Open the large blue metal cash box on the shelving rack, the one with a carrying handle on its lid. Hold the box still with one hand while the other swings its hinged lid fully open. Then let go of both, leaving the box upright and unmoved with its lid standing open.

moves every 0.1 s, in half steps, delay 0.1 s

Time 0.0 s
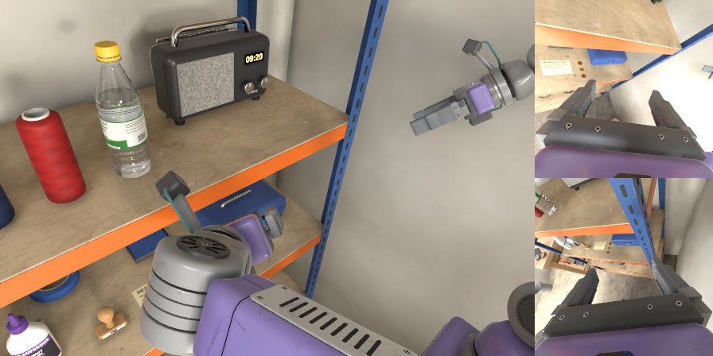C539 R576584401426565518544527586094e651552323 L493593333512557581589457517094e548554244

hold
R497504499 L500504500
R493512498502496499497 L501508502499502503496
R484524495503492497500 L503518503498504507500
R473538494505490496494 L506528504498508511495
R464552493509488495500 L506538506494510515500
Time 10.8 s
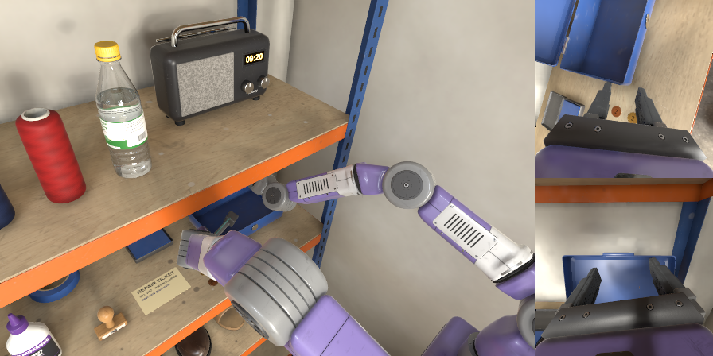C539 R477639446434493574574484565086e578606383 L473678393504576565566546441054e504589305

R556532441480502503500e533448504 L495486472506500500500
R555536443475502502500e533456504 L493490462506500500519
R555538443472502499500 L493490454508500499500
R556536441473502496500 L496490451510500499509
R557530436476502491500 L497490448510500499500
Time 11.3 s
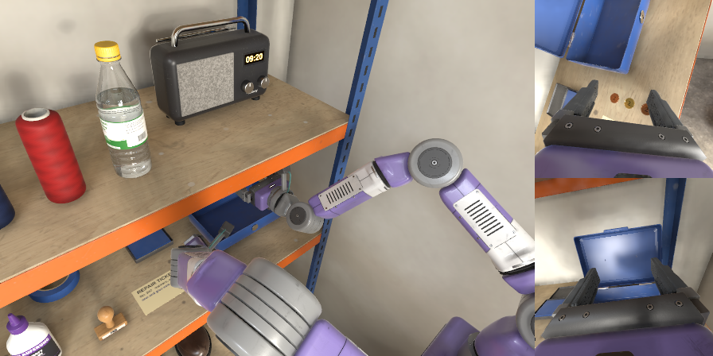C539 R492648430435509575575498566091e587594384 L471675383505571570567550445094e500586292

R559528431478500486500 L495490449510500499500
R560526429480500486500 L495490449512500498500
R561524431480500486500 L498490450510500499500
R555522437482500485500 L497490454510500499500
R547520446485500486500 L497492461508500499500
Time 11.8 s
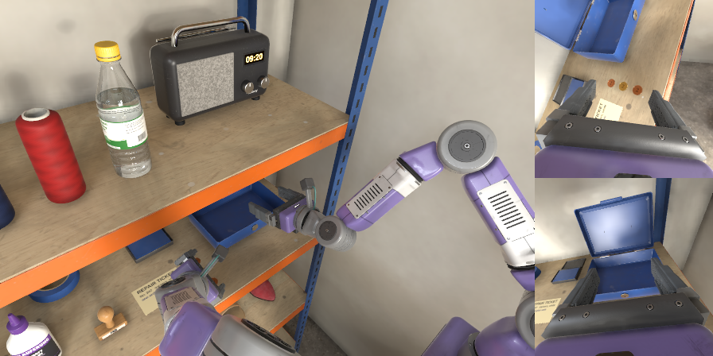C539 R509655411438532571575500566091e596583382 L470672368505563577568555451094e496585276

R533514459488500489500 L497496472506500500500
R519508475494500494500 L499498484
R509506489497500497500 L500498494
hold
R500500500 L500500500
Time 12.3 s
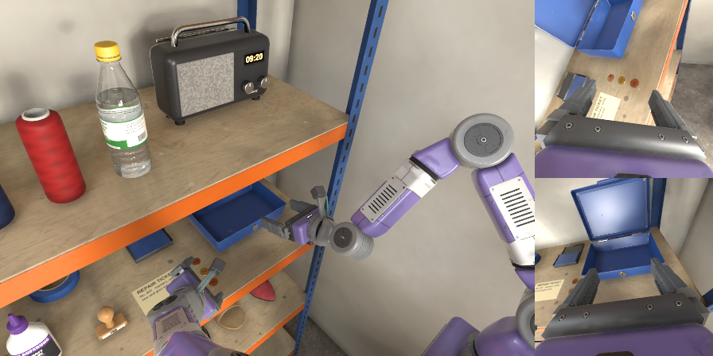C539 R513656406439537570575500566091e598580380 L470671365505562578567556452094e496585271

hold
hold
hold
R500498500
hold
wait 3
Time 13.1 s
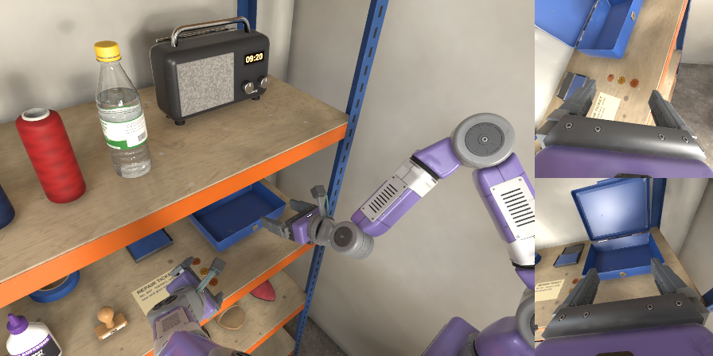C539 R513656406439537570575500566091e598580380 L470671365505562578567556452094e496585271

hold
hold
hold
hold
hold
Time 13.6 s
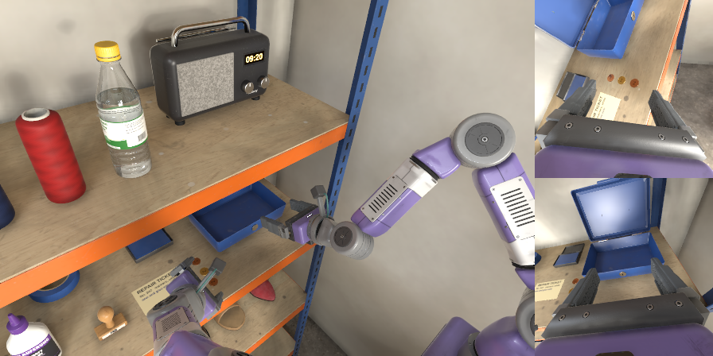C539 R513656406439537570575500566091e598580380 L470671365505562578567556452094e496585271

done
